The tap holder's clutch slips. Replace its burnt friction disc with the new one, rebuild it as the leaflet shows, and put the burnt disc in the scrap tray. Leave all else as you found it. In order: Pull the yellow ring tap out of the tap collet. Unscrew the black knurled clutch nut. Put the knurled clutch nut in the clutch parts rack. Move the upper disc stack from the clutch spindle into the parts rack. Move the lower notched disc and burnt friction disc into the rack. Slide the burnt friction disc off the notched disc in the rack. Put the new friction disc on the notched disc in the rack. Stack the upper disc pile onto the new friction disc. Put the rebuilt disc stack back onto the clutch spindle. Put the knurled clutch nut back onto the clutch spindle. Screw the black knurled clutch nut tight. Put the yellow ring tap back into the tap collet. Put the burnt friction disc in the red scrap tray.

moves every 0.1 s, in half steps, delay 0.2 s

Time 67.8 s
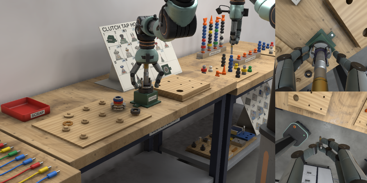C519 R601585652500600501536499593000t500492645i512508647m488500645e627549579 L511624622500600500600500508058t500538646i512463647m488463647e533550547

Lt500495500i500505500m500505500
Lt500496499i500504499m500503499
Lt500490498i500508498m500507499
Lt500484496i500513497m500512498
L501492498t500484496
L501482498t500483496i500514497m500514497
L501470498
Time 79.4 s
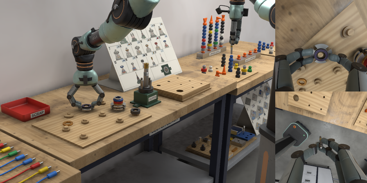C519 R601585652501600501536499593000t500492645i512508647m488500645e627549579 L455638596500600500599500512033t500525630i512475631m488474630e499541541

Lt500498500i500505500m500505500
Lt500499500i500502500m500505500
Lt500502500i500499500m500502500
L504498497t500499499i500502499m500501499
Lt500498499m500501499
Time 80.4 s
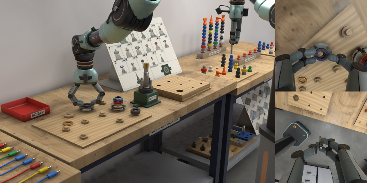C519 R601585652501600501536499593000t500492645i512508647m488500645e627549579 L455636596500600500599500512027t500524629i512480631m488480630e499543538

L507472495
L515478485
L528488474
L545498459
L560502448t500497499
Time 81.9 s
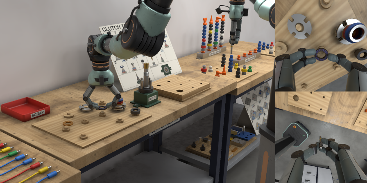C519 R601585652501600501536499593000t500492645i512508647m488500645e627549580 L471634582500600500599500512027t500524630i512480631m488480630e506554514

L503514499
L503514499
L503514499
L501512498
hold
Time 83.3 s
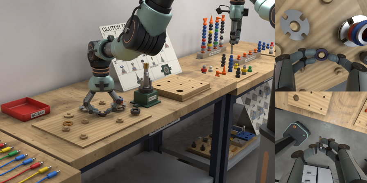C519 R601585652500600501536499593000t500492645i512508647m488500645e627549580 L471639582500600500599500512027t500524629i512480631m488481630e507554516

L501494498t500503500i500497500m500497500
L501486498t500505500i500494500m500494500
L501474498t500507500i500491500m500491500
L497468494500502500500t500505500m500492500
L488466489500508500500
L471476477502516501500
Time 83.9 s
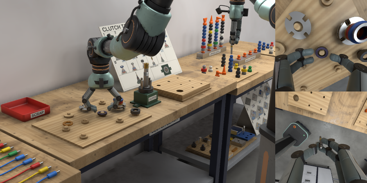C519 R601585652501600501536499593000t500492645i512508647m488500645e627549580 L471635582500600500599500512042t500531630i512472631m488472630e506554514

L455488466500524500500
L436494454500534500500
L428496449500540500500t500499500
L425498445500542500500
L434500450500538500500
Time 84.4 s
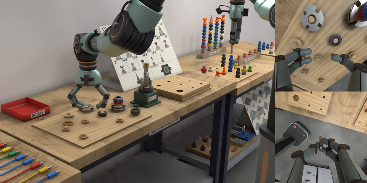C519 R601585652500600501536499593000t500492645i512508647m488500645e627549580 L456631572500600500599500485045t500532629i512470631m488470630e497550507

L449504461502530501500
L466510475502520501500
L483516486500510500500
L496518495
L503512499
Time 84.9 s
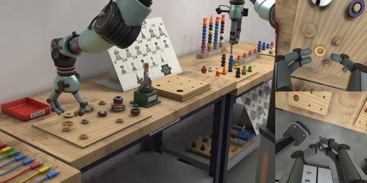C519 R601585652501600501536499593000t500492645i512508647m488500645e627549580 L443634563501600501592500462044t500531629i512470631m488470630e490546506

hold
hold
L502496496
hold
hold
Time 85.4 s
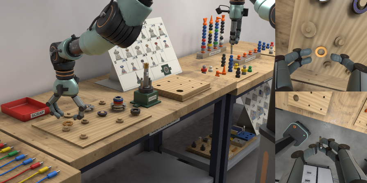C519 R601585652501600501536499593000t500492645i512508647m488500645e627549580 L443636563501600500592500462044t500531629i512470631m488470630e491546507

hold
L504496500
hold
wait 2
L502504496500502500500
L502510496
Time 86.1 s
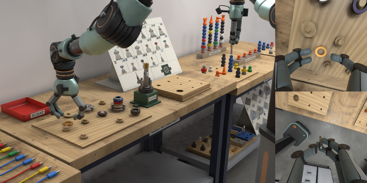C519 R601585652501600501536499593000t500492645i512508647m488500645e627549580 L444636563501600500592500462044t500531629i512470631m488470630e491546507

L501514498
L500514500
L503514499499500502500
L504512497
L503506499
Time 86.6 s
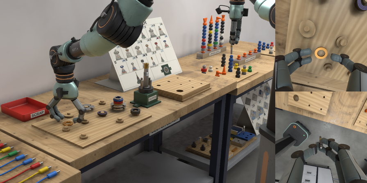C519 R601585652501600501536499593000t500492645i512508647m488500645e627549580 L443640563501600500592499461044t500531629i512470631m488470630e492546510

hold
hold
hold
Lt500494500i500505500m500505500
hold
Li500505500m500505500
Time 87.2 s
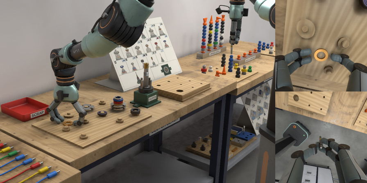C519 R601585652501600501536499593000t500492645i512508647m488500645e627549580 L443641563500600500592500461042t500530629i512471631m488471630e492547511

Lt500497500i500505500m500505500
Li500505500m500505500
Lt500498500i500505500m500505500
Lt500498500i500505500m500505500
Lt500497500i500505500m500505500
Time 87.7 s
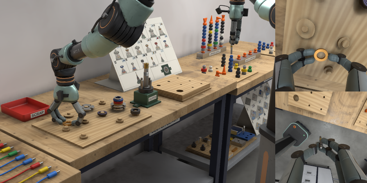C519 R601585652501600501536499593000t500492645i512508647m488500645e627549580 L443642563500600500592500461029t500524630i512478631m488479630e492547511

Lt500501500i500501500m500501500
Lt500499499i500502499m500501499
Lt500497498i500502498m500502498
hold
L503492499t500496499i500504499m500503499
L501486498
L502480496
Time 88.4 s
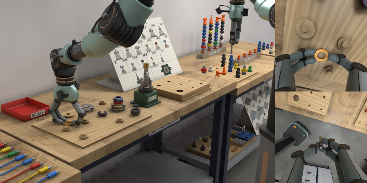C519 R601585652501600501536499593000t500492645i512508647m488500645e627549580 L443641563500600500592500461027t500524629i512480631m488480630e492547511

L503478499
L503472499
L503464499
L506462510500494500500
L512474527500486500500
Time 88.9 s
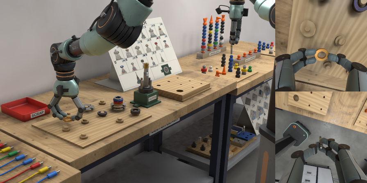C519 R601585652501600501536499593000t500492645i512508647m488500645e627549580 L443635563500600500592500461026t500524630i512480631m488481630e491546506

L520486552500478500500
L529494575500468500500
L535496590500460500500
L537496595500456500500
L534496587500460500500
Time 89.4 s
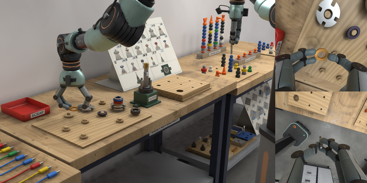C519 R601585652501600501536499593000t500492645i512508647m488500645e627549580 L449632579500600500599500485026t500524630i512480631m488481630e494547518

L528498570499468502500
L522502548501478503500
L511510522502490501500
L505510507500496500500
L503502499500498500500
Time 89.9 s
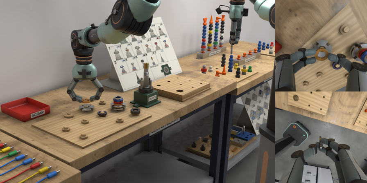C519 R601585652501600501536499593000t500492645i512508647m488500645e627549579 L455633596500600500599500511026t500524630i512480631m488481630e499544536

hold
L502498496
hold
hold
L504504497
L504512497
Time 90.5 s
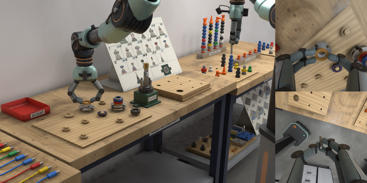C519 R601585652501600501536499593000t500492645i512508647m488500645e627549579 L455634596500600500599500512026t500524630i512480631m488481630e499543537

L504516497
L504514497
hold
hold
L502498496
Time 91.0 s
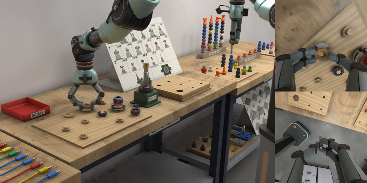C519 R601585652501600501536499593000t500492645i512508647m488500645e627549579 L455638596500600500599500512026t500524630i512480631m488481631e499542540

hold
Lt500497499i500503499
Lt500499500i500501500m500501500
L502496496t500501500i500499500m500499500
Lt500503500i500498500m500498500
L501494498t500504500i500496500m500496500
L503488499t500507500i500491500m500492500
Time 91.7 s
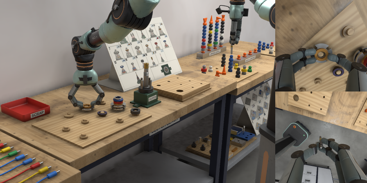C519 R601585652501600501536499593000t500492645i512508647m488500645e627549579 L455638596500600500599500512027t500524630i512480631m488480631e499542540

L504480497i500491499m500491500
L504470497
L504462497
L502468496
L501478498
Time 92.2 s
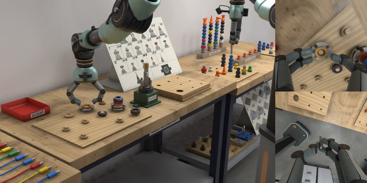C519 R601585652501600501536499593000t500492645i512508647m488500645e627549579 L455633596500600500599500512044t500531630i512470631m488471631e499544535

hold
L501494498
hold
hold
hold
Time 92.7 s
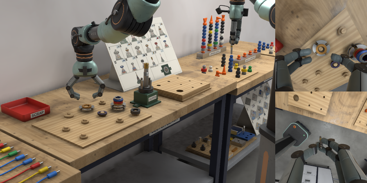C519 R601585652501600501536499593000t500492645i512508647m488500645e627549580 L455629596500600500599500512045t500532630i512470630m488470631e499545534

Lt500504505i500495505m500495505
Lt500516514i500482514m500481514
Lt500530516i500467516m500466516
Lt500536510i500463510m500463510
Lt500527503i500475503
Lt500515499i500488499m500488499
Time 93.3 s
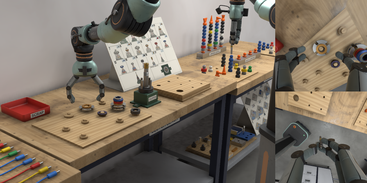C519 R601585652501600501536499593000t500492645i512508647m488500645e627549579 L455629596500600500599500512105t500560646i512438647m488438647e499545534

Li500497500
Li500499500m500499500
L503496499t500496500i500505500m500504500
L503488499t500487500i500512500m500512500
L505478498i500512500m500512500
L513472498t500490500i500511500m500511500
L523472499500502500500t500493500i500511500m500511500
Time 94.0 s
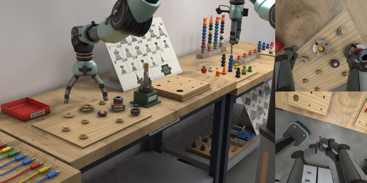C519 R601585652501600501536499593000t500492645i512508647m488500645e627549579 L455628596500600500599500512115t500566646i512435647m488434647e499545533

L542480502500504500500t500495500i500512500m500511500
L562492504500504500500t500495500i500511500m500511500
L579498506500504500500t500494500i500512500m500511500
L587498507500506500500t500493500i500510500m500511500
L583498507500506500500t500492500i500505500m500504500
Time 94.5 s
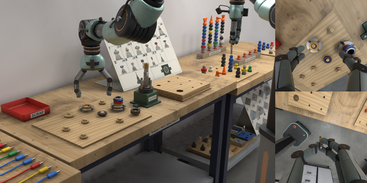C519 R601585652501600501536499593000t500492645i512508647m488500645e627549580 L466624597500600500600500509088t500556646i512451647m488450647e505551527

L572498505500504500500t500491500i500503500m500504500
L553498504500504500500t500491500
L531498501t500496500i500507500m500507500
L513500500t500501500i500501500m500502500
L504498500t500497500i500503500m500503500
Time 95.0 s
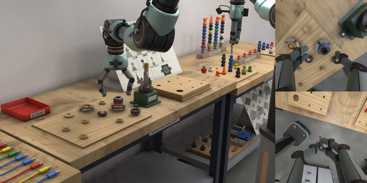C519 R601585652500600501536499593000t500492645i512508647m488500645e627549580 L484624599500600500600500505068t500544646i512459647m488458647e516556525

Lt500498500i500498500m500498500
hold
L501500498
L502506496
L502514496
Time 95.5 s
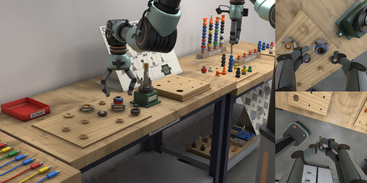C519 R601585652500600501536499593000t500492645i512508647m488500645e627549580 L485624599500600500600500505065t500542646i512460647m488460647e516556526

L502526496
L501534498
L501538498
L501538498
L502530496
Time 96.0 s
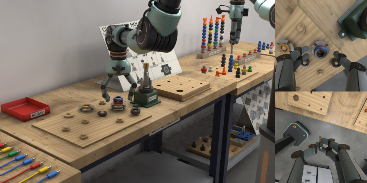C519 R601585652500600501536499593000t500492645i512508647m488500645e627549580 L485631599500600500600500505065t500542646i512460647m488460647e516555527

L501518498
L501508498
hold
hold
hold
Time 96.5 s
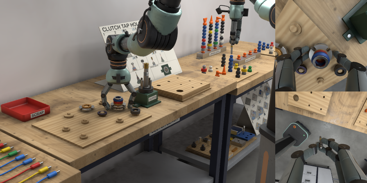C519 R601585652500600501536499593000t500492645i512508647m488500645e627549580 L485637599500600500600500505065t500542646i512460647m488460647e517555529

Lt500492500i500505500m500505500
Lt500490500
Lt500495500i500505500m500505500
Lt500496500i500505500m500505500
Lt500500499i500501500m500505500
Lt500496499i500503500m500502500
Lt500489498i500507499m500506499
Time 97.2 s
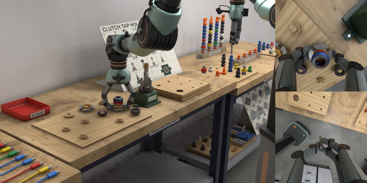C519 R601585652500600501536499593000t500492645i512508647m488500645e627549580 L485637599500600500600500505052t500535646i512465647m488465647e517555529

Lt500482496i500512498m500511498
L501492498t500482495i500513497m500512497
L501482498t500482495i500515497m500513497
L498472499m500514497
L496468500t500483496
L481470497500498500500
L462482495
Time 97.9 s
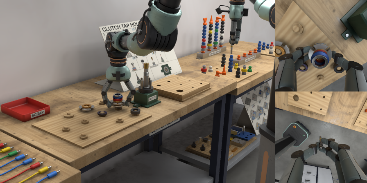C519 R601585652501600501536499593000t500492645i512508647m488500645e627549580 L485633599500600500600500505050t500533645i512465647m488466647e516555527

L439494494500496500500
L420498493500494500500
L413498491500494500500
L416498491500494500500
L434496491500494500500
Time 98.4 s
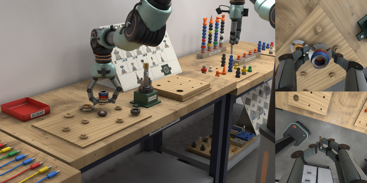C519 R601585652501600501536499593000t500492645i512508647m488500645e627549580 L467632597500600500600500509050t500533645i512465647m488466647e505550531

L455494494502496501500
L480494496
L495494497
L501494498
hold
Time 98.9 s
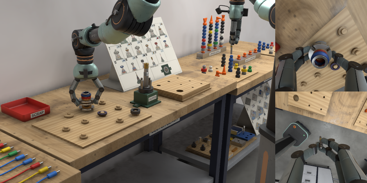C519 R601585652501600501536499593000t500492645i512508647m488500645e627549579 L456632596500600500599499512050t500533645i512465647m488466647e499545535

hold
L504502497
L505508498
L505508498499502502500
L504506497
L504502497500500500500
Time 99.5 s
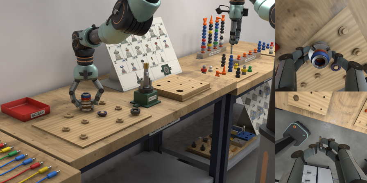C519 R601585652501600501536499593000t500492645i512508647m488500645e627549579 L456634596500600500599500512050t500533645i512465647m488466647e499544536

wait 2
L504498497t500487497i500511498m500510498
Lt500496499i500504499m500503499
Lt500501500i500499500m500499500
Lt500502500i500498500m500498500
Lt500503500i500497500m500497500
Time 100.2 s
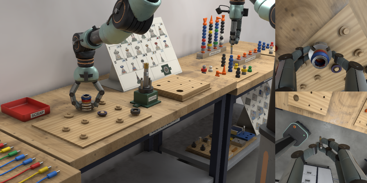C519 R601585652501600501536499593000t500492645i512508647m488500645e627549579 L456635596500600500599500511055t500535645i512463647m488464646e499544537

Lt500504500i500496500m500496500
Lt500507500i500495500m500495500
Lt500505500i500498500m500497500
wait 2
L501498498
L501502498
L501504498
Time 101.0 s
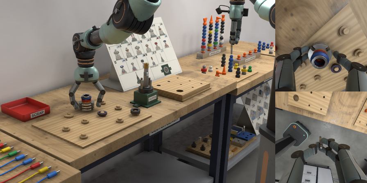C519 R601585652501600501536499593000t500492645i512508647m488500645e627549579 L456635596500600500599500511065t500541645i512459647m488460646e499544537

L500506500
L500508500
hold
hold
hold
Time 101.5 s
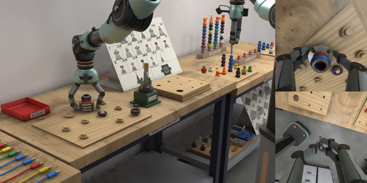C519 R601585652501600501536499593000t500492645i512508647m488500645e627549579 L456637596500600500599500511065t500541645i512459647m488460646e499542540

Lt500496500i500504500m500504500
Lt500495500i500505500m500505500
Lt500495500i500505500m500505500
Lt500495500i500505500m500505500
Lt500495500i500505500m500505500
Lt500501500i500505500m500505500
Lt500496500i500502500m500503500
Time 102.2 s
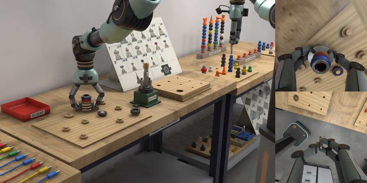C519 R601585652501600501536499593000t500492645i512508647m488500645e627549579 L456637596500600500599500511054t500536646i512466647m488466647e499542540

Lt500490498i500507499m500507499
Lt500482496i500511498m500511498
Lt500482496i500512498m500512498
L502496496t500482496i500513498m500514498
L502486496i500514497m500514497
L504476497
L508462502
L516456504
L534446514
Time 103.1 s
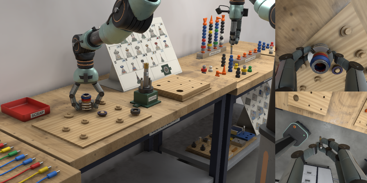C519 R601585652501600501536499593000t500492645i512508647m488500645e627549579 L456635596500600500599500511050t500534645i512466647m488466647e500545536

L553440524500502500500
L566438529
L571436529
L575432534
L573430533500502500500
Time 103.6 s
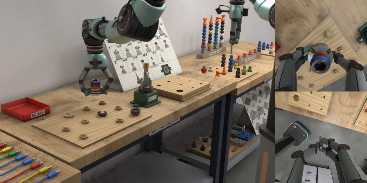C519 R601585652501600501536499593000t500492645i512508647m488500645e627549579 L468620602500600500599500511050t500534645i512466647m488466647e506550532

L573430533
L574432531498502499500
L578434533
L579444534500502500500
L585460537
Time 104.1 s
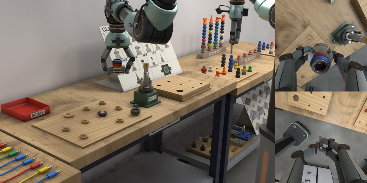C519 R601585652501600501536499593000t500492645i512508647m488500645e627549579 L488602611500600500600500509050t500534645i512466647m488466647e518552538

L582476538500502500500
L573488533
L552500522
L531508510
L512512502
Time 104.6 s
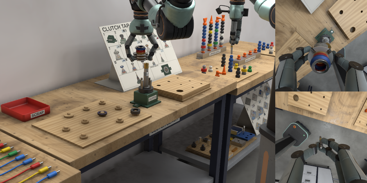C519 R601585652500600501536499593000t500492645i512508647m488500645e627549579 L509596621500600500600500508050t500534645i512466647m488466647e533550546

L504508497
hold
L501496498
hold
L501496498
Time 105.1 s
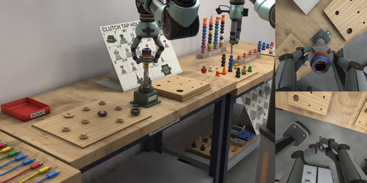C519 R601585652500600501536499593000t500492645i512508647m488500645e627549579 L511598622500600500600500508050t500534645i512466647m488466647e535550547

L501504498500502500500
L501512498
L501518498
L501524498
L501530498
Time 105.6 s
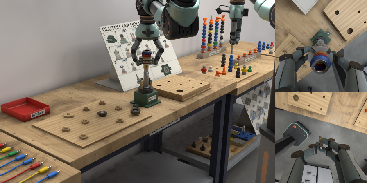C519 R601585652500600501536499593000t500492645i512508647m488500645e627549579 L512602623500600500600500507050t500534645i512466647m488466647e534550546

L502532496
L500532496
L499530497
L501528498
L502524496
